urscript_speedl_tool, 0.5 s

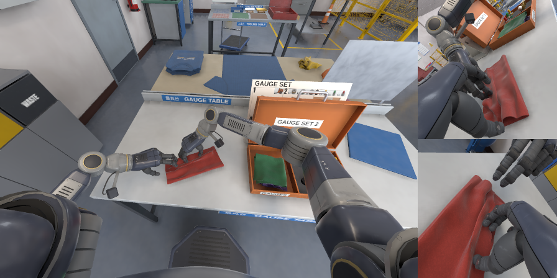R -74 590 354, 0 100 0, -92 -1 -38, 52, tips 15 14 124, 24 80 125, 7 80 126, -10 40 66, -21 40 59. L -174 541 269, 36 92 17, -85 39 -34, 71, tips 15 -4 124, 23 -89 125, 6 -91 125, -10 -40 66, -21 -39 60. Base. Head 5 52. Camera 606, 0 79 61, 100 0 0

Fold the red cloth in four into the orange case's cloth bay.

speedl(in_tool([0.000, 0.000, 0.000, 0.00, 0.00, 0.00]), a=5) # right
rq_move(119) # right
set_thumb([0.000, -0.001, -0.002]) # right
set_index([0.000, 0.000, 0.000]) # right
set_middle([-0.002, 0.000, 0.000]) # right
set_ring([0.000, 0.000, 0.000]) # right
set_little([0.000, 0.000, 0.000]) # right
speedl(in_tool([0.058, -0.057, 0.018, -0.34, -0.04, 0.04]), a=5) # left
rq_move(114) # left
set_thumb([0.000, -0.012, 0.000]) # left
set_index([0.000, 0.010, 0.000]) # left
set_middle([0.000, 0.011, 0.000]) # left
set_ring([0.000, 0.000, 0.000]) # left
set_little([0.000, 0.000, 0.000]) # left
set_base([0.000, 0.000, 0.000])
set_head([0.00, 0.00])
